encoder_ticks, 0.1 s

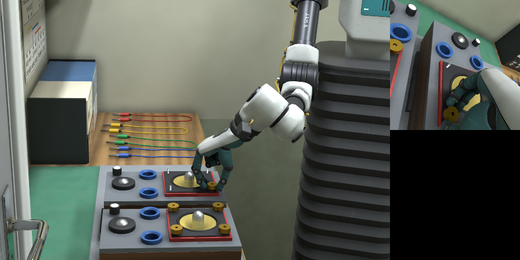R joints 34 0 59 -37 -95 93, 530 -333 130, 0 0 -100, -9 -100 0, 19, tips 16 29 124, 24 63 125, 6 62 125, -10 42 56, -22 42 51. Torso joints 452. Base. Camera 1743 -95 697, -92 -21 -34, -24 97 4
2434,2042,2718,1624,963,3101,19,16,29,124,24,63,125,6,62,125,-10,42,56,-22,42,51,452,0,0,2048

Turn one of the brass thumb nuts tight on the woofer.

2329,2061,2893,1677,1095,2797,25,16,27,124,24,66,125,6,67,125,-10,41,56,-22,42,51,452,0,0,2048
